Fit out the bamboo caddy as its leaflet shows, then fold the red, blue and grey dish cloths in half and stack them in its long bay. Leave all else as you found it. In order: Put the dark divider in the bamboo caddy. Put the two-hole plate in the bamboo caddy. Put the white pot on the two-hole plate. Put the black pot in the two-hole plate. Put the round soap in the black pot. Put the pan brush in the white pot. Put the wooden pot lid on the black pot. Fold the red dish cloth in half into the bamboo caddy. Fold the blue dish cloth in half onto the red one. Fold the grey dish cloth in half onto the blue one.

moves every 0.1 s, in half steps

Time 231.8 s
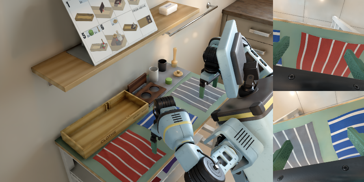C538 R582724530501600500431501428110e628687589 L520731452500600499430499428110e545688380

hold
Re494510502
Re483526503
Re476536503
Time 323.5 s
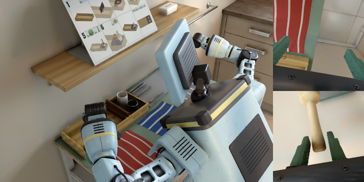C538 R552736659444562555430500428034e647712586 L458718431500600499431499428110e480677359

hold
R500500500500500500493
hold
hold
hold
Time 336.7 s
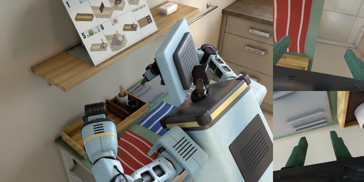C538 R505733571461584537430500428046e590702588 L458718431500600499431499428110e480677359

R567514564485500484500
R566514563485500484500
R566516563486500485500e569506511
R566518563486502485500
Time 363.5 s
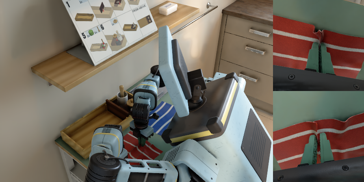C538 R497764482500600500574500432008e521712555 L468764451500600500426500568003e466678379

hold
L497506499
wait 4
L499508498
hold
hold
L497506499
hold
hold
hold
L499508498
hold
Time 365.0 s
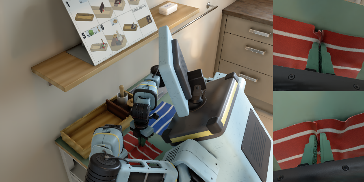C538 R497764482500600500574500432008e521712555 L468764451500600500426500568003e466678379

hold
L497506499
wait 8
L499504498
R498504501
L497502499
R500502500
hold
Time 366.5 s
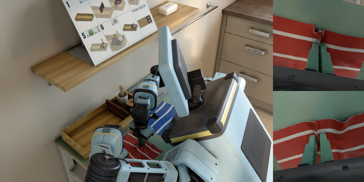C538 R497764482500600500574500432008e521712555 L468764451500600500426500568003e466678379

L500500500
hold
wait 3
R498500501
R500496500 L499496498
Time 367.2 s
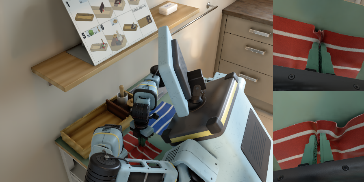C538 R497764482500600500574500432007e521712555 L468763451500600500426500568003e466678379

R501492502 L500490500
R501486502 L500486500
R500484500500500500495 L500484500
R500482500 L500484500
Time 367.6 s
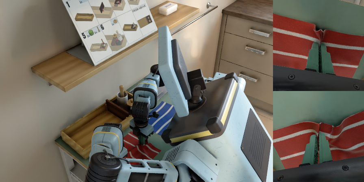C538 R497762482500600500574500432003e521711555 L468761450500600500426500568003e467677379

R500482500 L500484500
R500484500 L500484500
R500484500 L499482498
R500482500 L499482498
